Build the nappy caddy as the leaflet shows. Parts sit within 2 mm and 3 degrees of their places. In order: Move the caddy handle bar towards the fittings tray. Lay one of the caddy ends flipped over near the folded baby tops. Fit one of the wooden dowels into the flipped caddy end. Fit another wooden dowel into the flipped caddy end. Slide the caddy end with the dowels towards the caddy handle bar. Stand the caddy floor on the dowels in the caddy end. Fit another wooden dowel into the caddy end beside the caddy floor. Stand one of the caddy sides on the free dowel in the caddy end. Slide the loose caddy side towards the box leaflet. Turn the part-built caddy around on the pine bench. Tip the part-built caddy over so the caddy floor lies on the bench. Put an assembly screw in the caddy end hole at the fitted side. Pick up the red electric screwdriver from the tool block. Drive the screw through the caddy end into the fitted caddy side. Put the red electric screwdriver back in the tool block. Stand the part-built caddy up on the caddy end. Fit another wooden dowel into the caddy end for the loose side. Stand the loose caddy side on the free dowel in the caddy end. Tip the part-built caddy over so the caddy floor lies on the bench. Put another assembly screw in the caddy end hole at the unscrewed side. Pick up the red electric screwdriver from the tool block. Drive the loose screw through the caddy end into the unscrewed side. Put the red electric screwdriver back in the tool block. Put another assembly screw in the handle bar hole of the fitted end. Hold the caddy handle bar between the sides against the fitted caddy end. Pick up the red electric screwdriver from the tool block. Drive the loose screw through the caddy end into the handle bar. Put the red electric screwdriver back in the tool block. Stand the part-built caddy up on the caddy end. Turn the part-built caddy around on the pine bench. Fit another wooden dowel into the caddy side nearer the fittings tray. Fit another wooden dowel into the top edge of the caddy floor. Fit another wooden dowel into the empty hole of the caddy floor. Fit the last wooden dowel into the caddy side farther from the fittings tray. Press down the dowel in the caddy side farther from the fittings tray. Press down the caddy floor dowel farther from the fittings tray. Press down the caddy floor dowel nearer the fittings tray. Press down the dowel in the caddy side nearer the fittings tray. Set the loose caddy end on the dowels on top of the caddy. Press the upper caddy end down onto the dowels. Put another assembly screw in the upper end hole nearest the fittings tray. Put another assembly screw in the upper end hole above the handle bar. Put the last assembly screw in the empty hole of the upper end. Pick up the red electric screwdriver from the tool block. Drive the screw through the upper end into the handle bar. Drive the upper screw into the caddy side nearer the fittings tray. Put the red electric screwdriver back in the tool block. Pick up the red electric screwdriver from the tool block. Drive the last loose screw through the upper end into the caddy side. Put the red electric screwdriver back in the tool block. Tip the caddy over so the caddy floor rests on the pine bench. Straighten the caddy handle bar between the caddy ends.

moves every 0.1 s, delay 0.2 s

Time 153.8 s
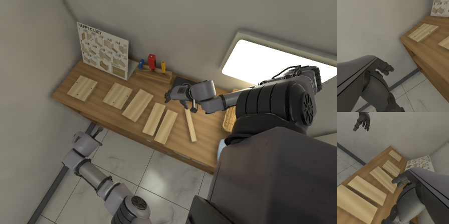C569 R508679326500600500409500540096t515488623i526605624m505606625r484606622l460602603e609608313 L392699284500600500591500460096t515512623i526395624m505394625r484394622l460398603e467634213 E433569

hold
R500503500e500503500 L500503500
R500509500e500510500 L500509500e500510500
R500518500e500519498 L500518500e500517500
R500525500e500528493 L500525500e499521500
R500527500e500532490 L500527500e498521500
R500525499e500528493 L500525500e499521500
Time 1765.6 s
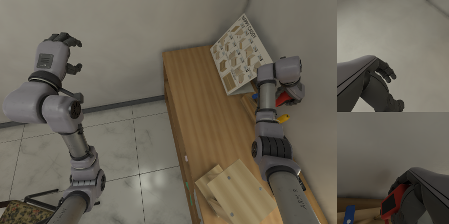C566 R634654334504600507595498469034t496520622i522565625m505574627r487576622l468564610e577621264 L424590338497568574490573433050t515486624i523421626m505421625r486420622l465420609e426643243 E500566

R500499500
hold
hold
R501506501
R501515501
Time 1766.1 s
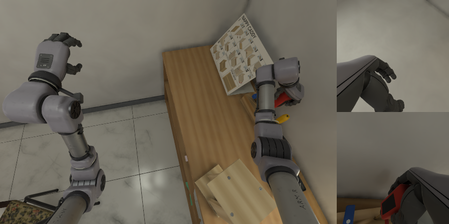C566 R634655334505600507595497469034t496520622i522565625m505574627r487576622l468564610e577621263 L424590338497568574490573433050t515486624i523421626m505421625r486420622l465420609e426643243 E500566

R500523500
R500524500
R500522500
R500518500
R500511500
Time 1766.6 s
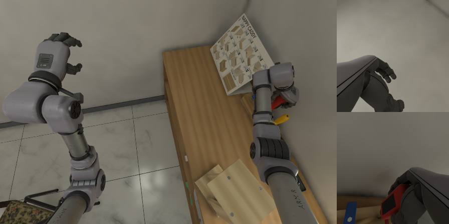C566 R634664334505600506595497469034t496520622i522565625m505574627r487576622l468564610e576622263 L424590338497568574490573433050t515486624i523421626m505421625r486420622l465420609e426643243 E500566

hold
hold
hold
R500500500t505515498i500494498m500492497r501498500
Rt501502500i500499500m500499500r500499500
Rt500499500i500501500m500501500r500501500
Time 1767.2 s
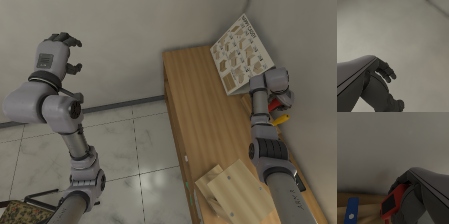C566 R634668334505600507595497469034t496520622i522565625m505574627r487576622l468564610e576622263 L424590338497568574490573433050t515486624i523421626m505421625r486420622l465420609e426643243 E500566

Rl500501500
Rt501500500i500501500m500501500r500502500l500502500
Rt500499500i500501500m500501500l499502500
Rt500496500i500504500m500504500r500505500l499505500
Rt509494501i501512500m500507499r499509500l498510500
Rt514492502i501514500m500508498r499511500l497513500
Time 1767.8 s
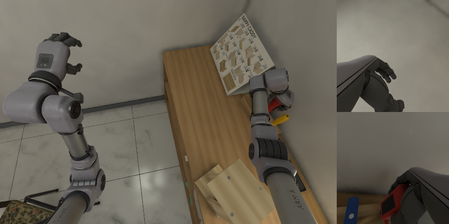C566 R634668334505600507595497469040t496517622i522567625m505577627r486578622l468566610e576622263 L424590338497568574490573433050t515486624i523421626m505421625r486420622l465420609e426643243 E500566

R500500500t514492502i501514500m500508499r499510500l497514500
Rt510492501i501512500m500509499r499510500l497514500
Rt506491501i501512500m500510500r499510500l498511499
Ri501509500l499507499
Rm500503500r500503500l499505498
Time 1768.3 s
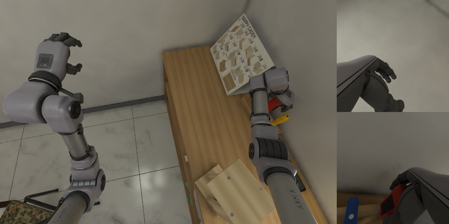C566 R634668334505600507595497469066t512506624i524586625m505589625r485593622l464586610e576622263 L424590338497568574490573433050t515486624i523421626m505421625r486420622l465420609e426643243 E500566

hold
Rt501499500r500498500
Rt501500500r500497500
hold
Rr500497500l500499500
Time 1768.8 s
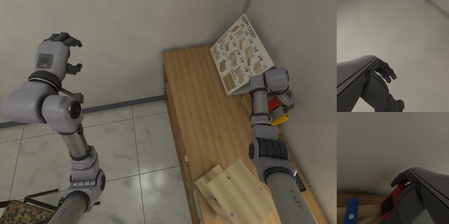C566 R634668334505600507595497469078t515500625i525593625m505594625r485596622l462593607e576622263 L424590338497568574490573433050t515486624i523421626m505421625r486420622l465420609e426643243 E500566

hold
Rl500499501
Rl500501500
R500499500
R500487500
R500472500
R501460501
R501456501
R500461500
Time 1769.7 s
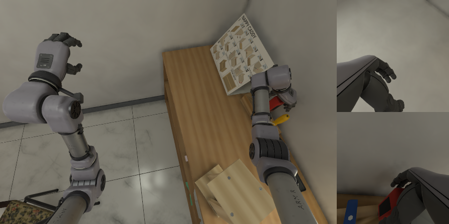C566 R634661334505600507595497469078t515501625i525593625m505594625r485594622l462593608e577621263 L424590338497568574490573433050t515486624i523421626m505421625r486420622l465420609e426643243 E500566

R500469500
R500483499
hold
hold
hold
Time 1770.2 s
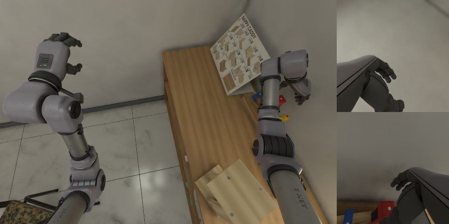C566 R634646334505600507595497469078t515501625i525593625m505594625r485594622l462593608e578619265 L424590338497568574490573433050t515486624i523421626m505421625r486420622l465420609e426643243 E500566

hold
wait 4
R494485505502498497500
R488468509504495492500
R483453512506492488500
R480446511507491486500
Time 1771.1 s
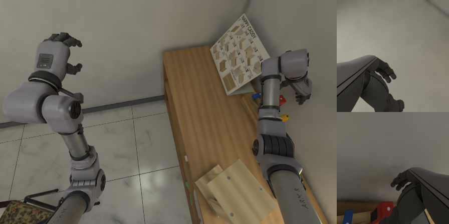C566 R633642335508599508596495471078t515501625i525593625m505594625r485594622l462593608e576619265 L424590338497568574490573433050t515486624i523421626m505421625r486420622l465420609e426643243 E500566

R478441510507491484500
R478441508507491484500
R478440507508490484500
R478441506508490484500
R478442505508490483500
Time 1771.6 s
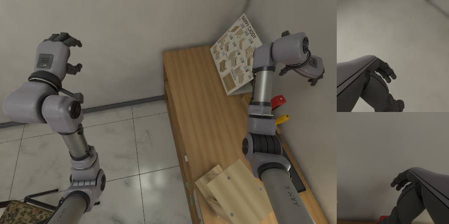C566 R623613341531592523595472484078t515501625i525593625m505594625r485594622l462593608e567620268 L424590338497568574490573433050t515486624i523421626m505421625r486420622l465420609e427643243 E500566

R478442504509490483500
R478442503509490483500
R477442501509490483500
R477441500509490482500
R477441498509489482500
